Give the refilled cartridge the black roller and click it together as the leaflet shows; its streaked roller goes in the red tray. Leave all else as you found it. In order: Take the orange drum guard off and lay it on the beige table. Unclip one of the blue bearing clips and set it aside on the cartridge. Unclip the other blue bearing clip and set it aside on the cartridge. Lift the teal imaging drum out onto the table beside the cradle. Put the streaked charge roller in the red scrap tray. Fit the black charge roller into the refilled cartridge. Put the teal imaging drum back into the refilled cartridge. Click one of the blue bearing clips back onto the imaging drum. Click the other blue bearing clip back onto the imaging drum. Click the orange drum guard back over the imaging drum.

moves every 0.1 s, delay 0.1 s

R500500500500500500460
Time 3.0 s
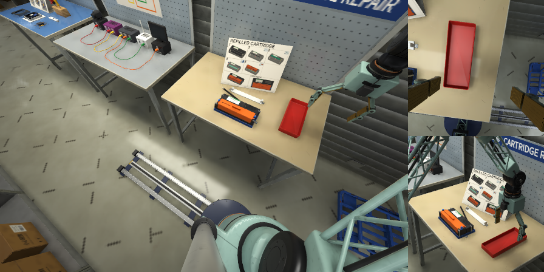C561 R661637364500600500584500446176e612465301

R494499502500500500460
R485498505500499500460
R471497510500497500460
R458496515500494500460
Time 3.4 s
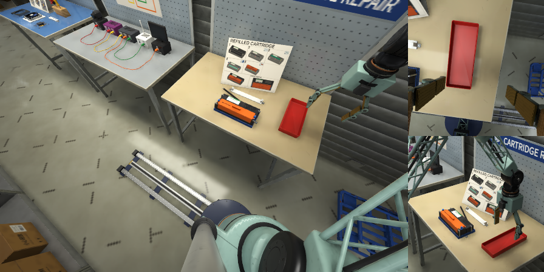C561 R656636365500600500585500447150e610465301

R446495520500488500460
R438496523500481500460
R435498524500475501460
R435499524500470501460
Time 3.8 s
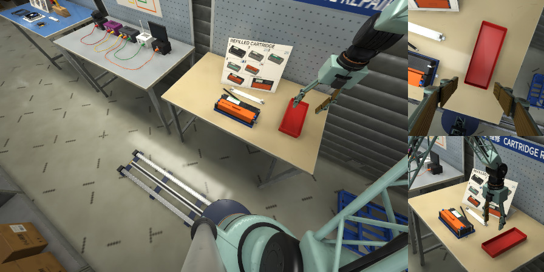C561 R633635374501600500594499467093e597462305

R435500523500468502460
R434500523500467502460
R434500524500466502469
R433500524500466502500
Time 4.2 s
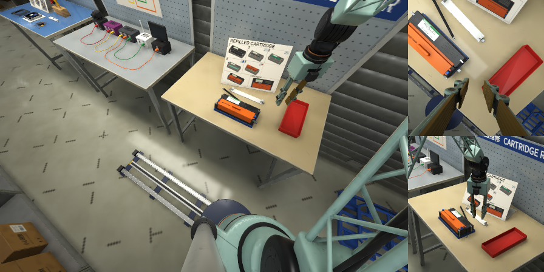C561 R605635385502600500599498514035e581461310

R435500524500467503500
R436500523500468503500
R441501521501470503500
R446504519501473503500
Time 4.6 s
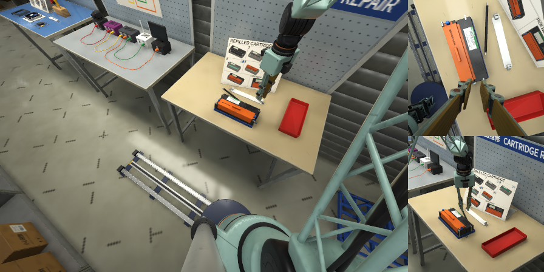C561 R577634395502600499581499559026e566462316

R455509516500477502500
R462513514500481502500
R473516511501486502500
R483517506501491502500
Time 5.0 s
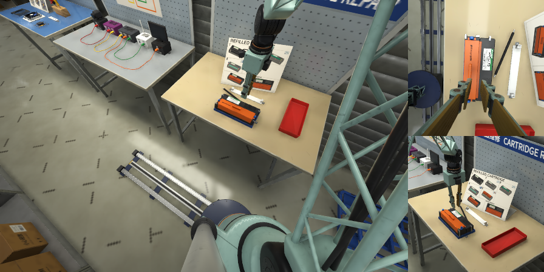C561 R559639401502600499558500582026e555466322

R491516504501496502500
R497511502
R500506500501500502500
hold
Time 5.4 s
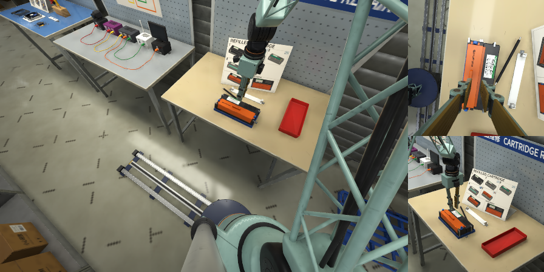C561 R555645403501600500553500585026e553470327

hold
hold
R499502499
R497509496
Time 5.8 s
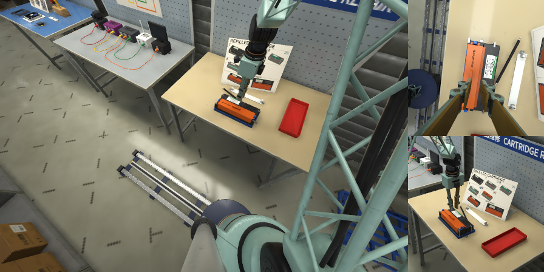C561 R555645403500600500553500585026e553470327

R495517493
R494525491
R494529491500501500500
R496528493
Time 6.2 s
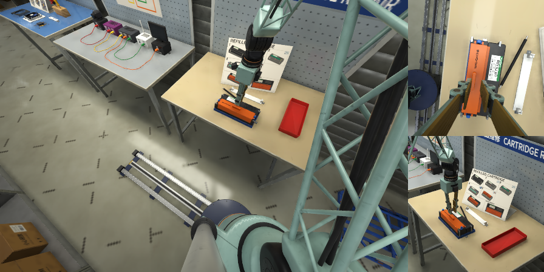C561 R553655399500600500553500585026e552474331

R498523497
R500514500
R500509500
R500504500
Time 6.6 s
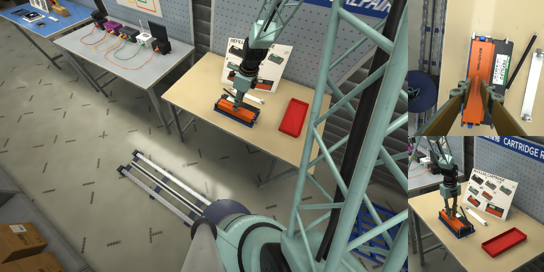C561 R552662399500600500554500584026e552477335

hold
hold
R500500500500500500474
R500500500
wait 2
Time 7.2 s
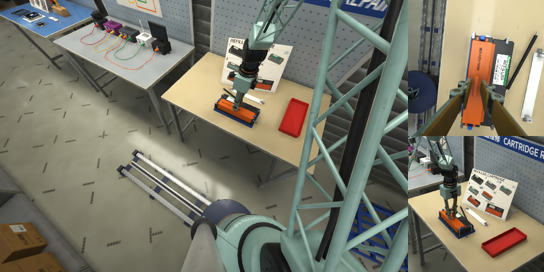C561 R552662399500600500554500584026e552478336

hold
hold
hold
hold
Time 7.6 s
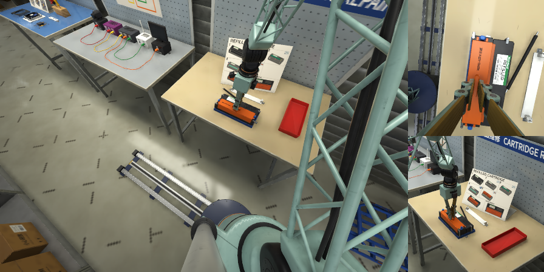C561 R552662399500600500554500584011e552478335

R500492500
R500484500
R500472500
R499467501
R493466505498504501500
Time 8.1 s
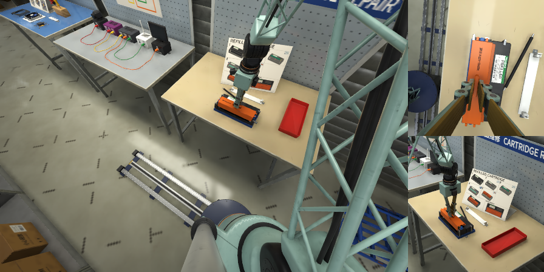C561 R552654399500600501554500584011e551472329

R485472512497509503500
R471484525495518507500
R458493535494526511500
R450499543494530513500
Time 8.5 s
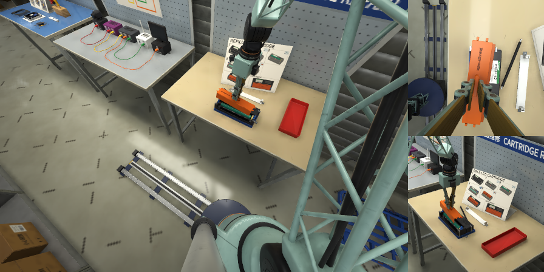C561 R543643406494600497569507572011e549473331

R447501545495532514500
R446501546496533515500
R446503546496534515500
R451509542497531514500
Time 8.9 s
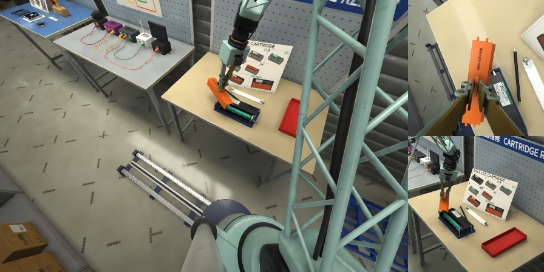C561 R521643425475597494592525531011e545485342

R459519535498526513500
R472534525500519510500
R484546514501511507500
R492548506502506504500
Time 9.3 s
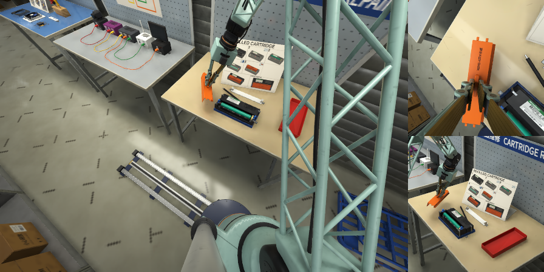C561 R507651437463593498593537500011e543494350

R498542502
R500532500501501501500
R501523500
R501516500
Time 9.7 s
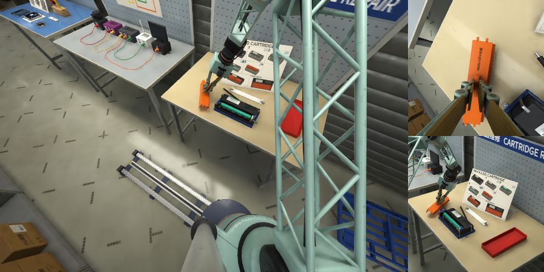C561 R505668439459591501591541496011e543505357

R500510500
R500506499
hold
hold
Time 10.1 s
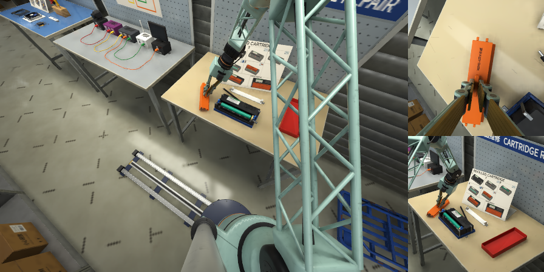C561 R505673439459591502591541496011e544508359

hold
R500501501500500500515
hold
hold
hold
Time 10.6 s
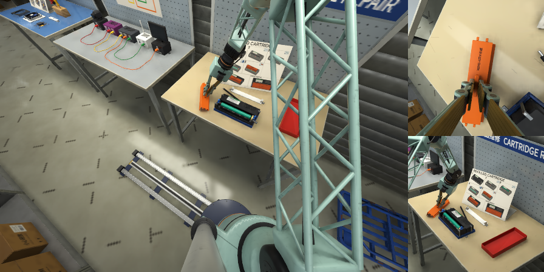C561 R505673439459591502591541496012e544508359

hold
hold
R501498500
R504490499
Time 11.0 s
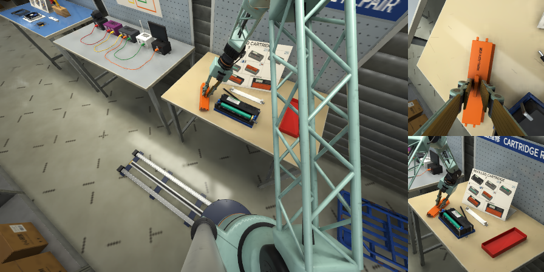C561 R505673439459591502591541496026e543508359

R508481499
R514469499500499499500
R518464497500496498500
R518468491501489496500
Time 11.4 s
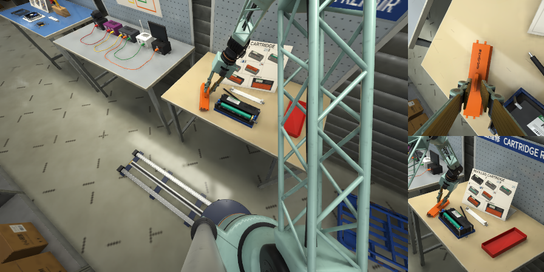C561 R510664438460592502592540497026e546503355

R516478486503482493500
R515488481504474490500
R515494476505469487500
R514499474506466486500
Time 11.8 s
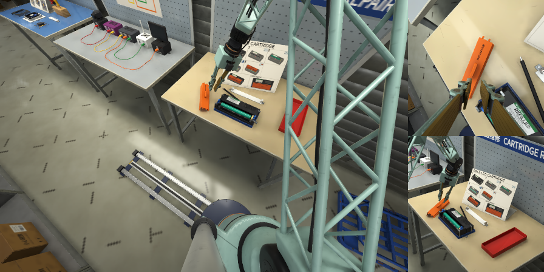C561 R517655432470595497591530527026e546494349

R513500474506466486500
R512502476505468486500
R510504479504472487500
R508505482503477489500
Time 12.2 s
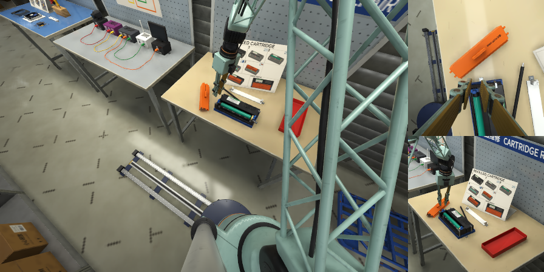C561 R523655421489599497572510569026e540486343

R507507486503482491500
R504513491502488494500
R502518495500494496500
R500517498
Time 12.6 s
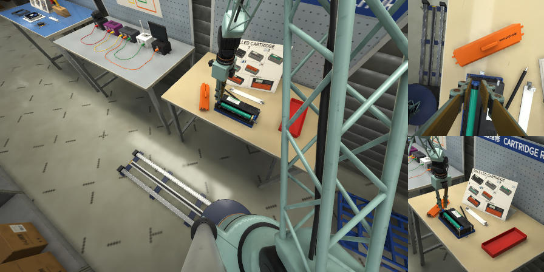C561 R525661416499600500554500584026e535485341

R499512499500499499500
R500505500
hold
R500500500
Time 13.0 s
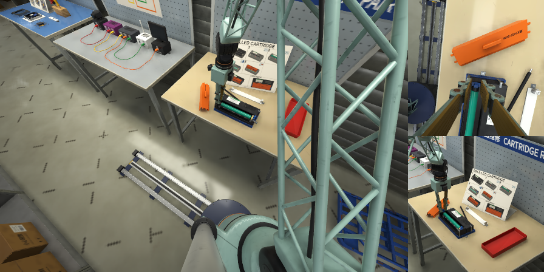C561 R525664416500600500553500585026e534487343

hold
R500501500500500500474
hold
R500500500
hold
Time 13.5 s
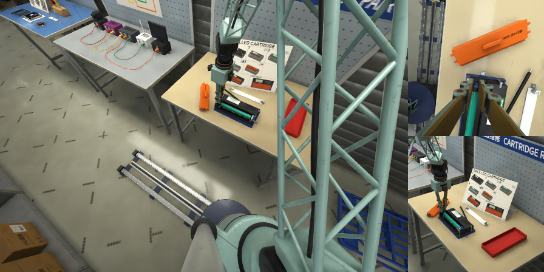C561 R525664416500600500553500585014e534487343

hold
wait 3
R500492500
R501486501
R508483506
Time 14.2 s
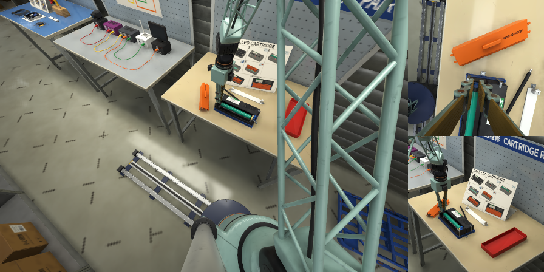C561 R525663415500600500553500585013e535486342

R516488512
R525495519
R529502523
R522511518
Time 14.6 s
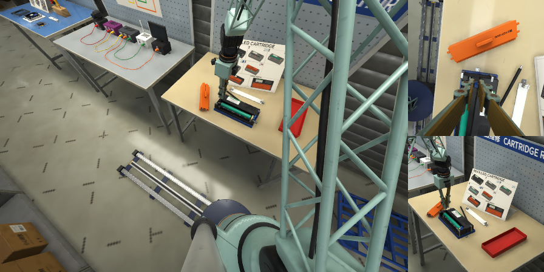C561 R531658421500600500553500585013e539485342

R512516509
R504515503
R501510500
R500505499
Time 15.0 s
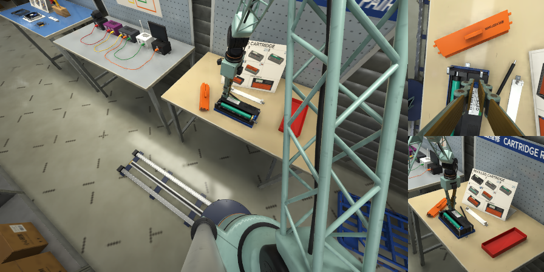C561 R538663425499600499553501585013e543491347

hold
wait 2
R499501500500500500513
hold
hold
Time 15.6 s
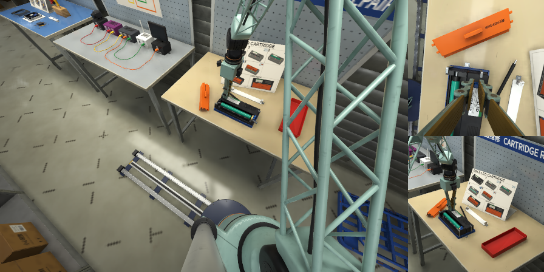C561 R538664425500600500553500585013e543491347

hold
R500500500
hold
R500498500
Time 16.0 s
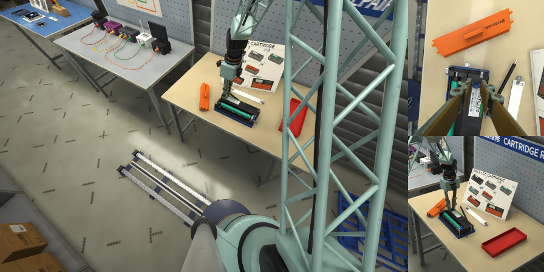C561 R538664425500600500553500585026e542491347

R500491500
R502483499
R507479493
R515482485
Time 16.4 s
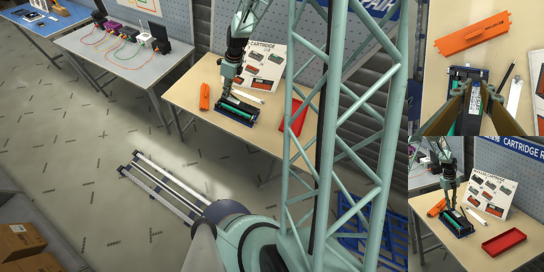C561 R538661425500600500553500585026e543489345

R525489473
R534496465
R538500460
R538500460
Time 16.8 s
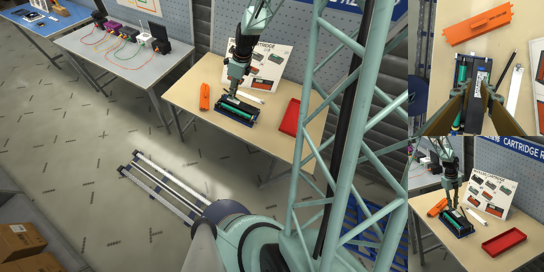C561 R548656415500600501553499585026e549481338

R538500459
R538499460
R538500461
R536501462
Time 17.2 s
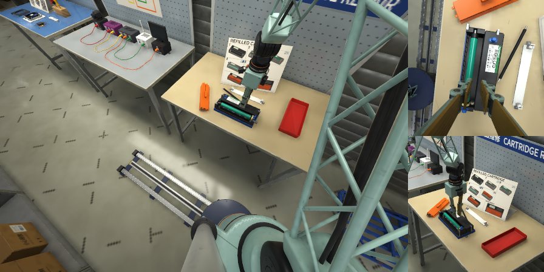C561 R566656395499600502553499585026e562472328

R531504467
R524507475
R515513485
R507518493
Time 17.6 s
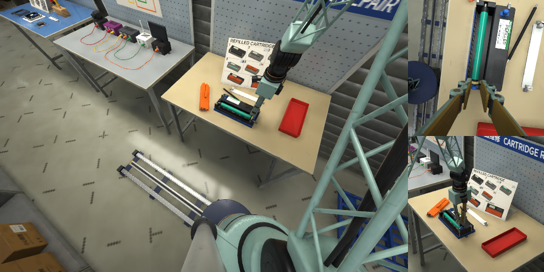C561 R577657383499600502553499585026e568470325

R502516499
R500511500
hold
R500502500
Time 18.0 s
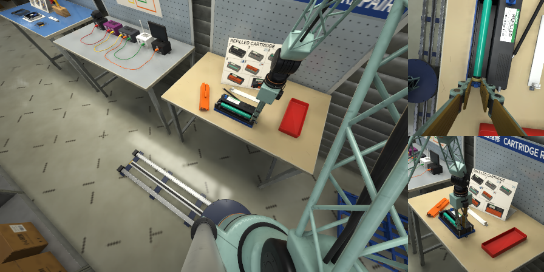C561 R579664381500600500553500585026e570474329

R500500500
hold
R500500500500501500474
hold
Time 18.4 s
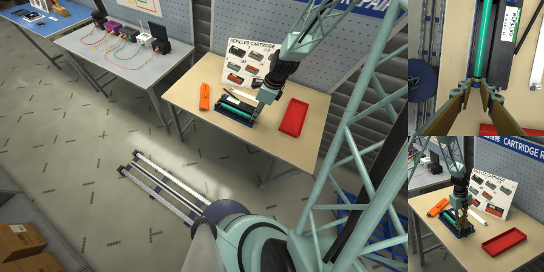C561 R579664381500600500553500585026e570474329

R500500500500500500500
hold
hold
hold
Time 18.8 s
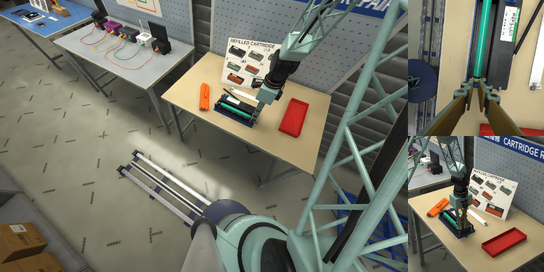C561 R579664381500600500554500584013e570474329

hold
hold
R500493500
R500487501
R502484509
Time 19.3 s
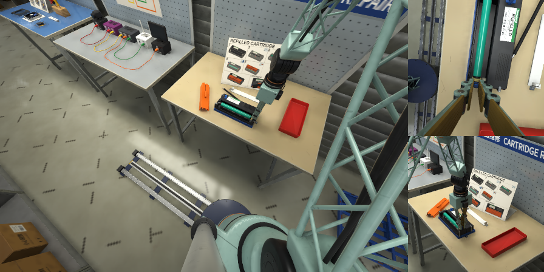C561 R579661382500600500554500584013e570472328

R504488520
R507495531
R508502536
R506511528
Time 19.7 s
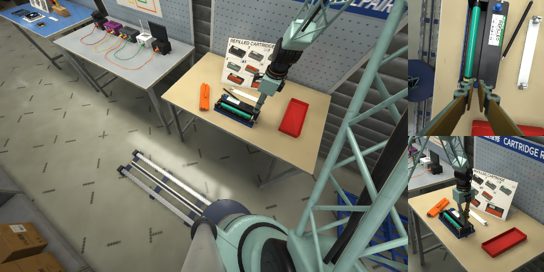C561 R581658391500600499554501584013e570473328

R503515515
R501514506
R500510502
R500505500
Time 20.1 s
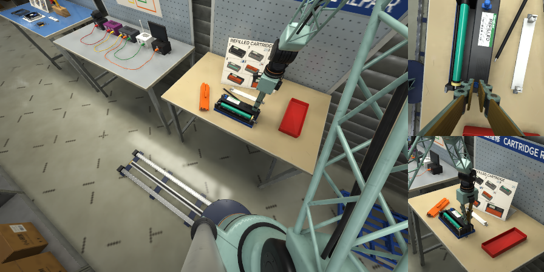C561 R583664397500600500554500584013e571480335

hold
hold
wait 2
R500501499500500500517
hold
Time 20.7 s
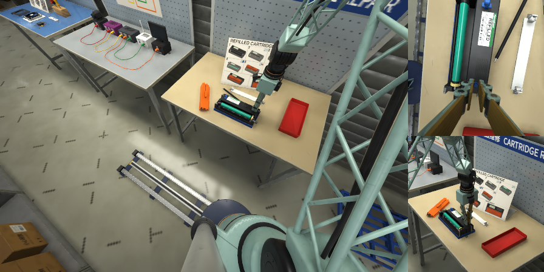C561 R583664397500600500554500584013e571480335

hold
hold
hold
hold
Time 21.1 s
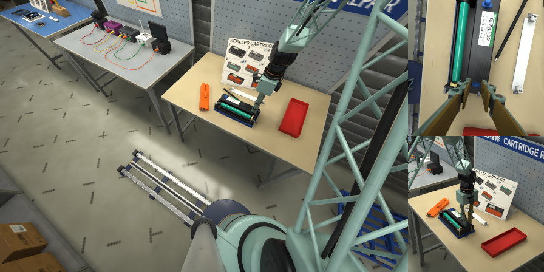C561 R583664397500600500554500584030e571480335

R500496500
R500488500
R494484500
R484485501501500499500
R471490502502500498500
